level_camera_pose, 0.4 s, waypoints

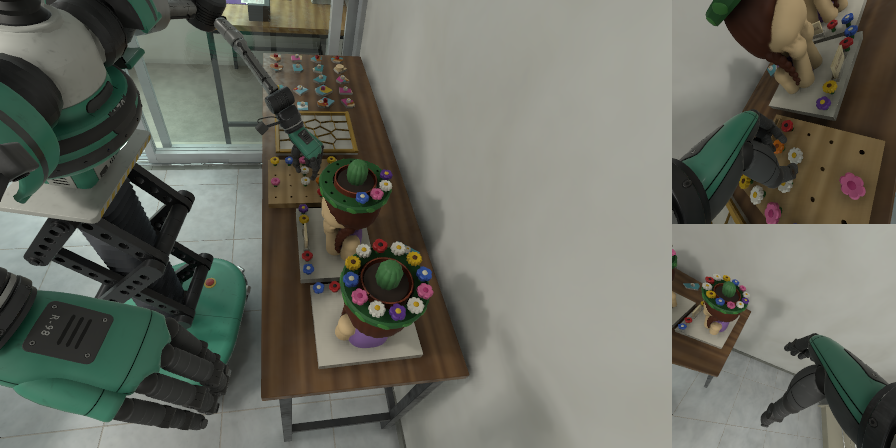R -137 359 103, 0 100 0, 100 0 -6, 96, tips 15 -12 123, 21 106 124, 4 106 125, -13 107 122, -28 104 102. L -21 740 794, 0 100 0, -84 0 54, 22, tips 15 -21 124, 15 -73 126, 7 -43 74, -10 -40 66, -21 -39 60. Base. Camera 814, 7 77 63, 100 -10 0
R466590276500600500600500494096t500500500i500500500m500500500r500500500l500500500 L495685448500600500416500554022t500500500i500500500m500500500r500500500l500500500 B500500500

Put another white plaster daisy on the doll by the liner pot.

L495692448500600500416500554021l500500499
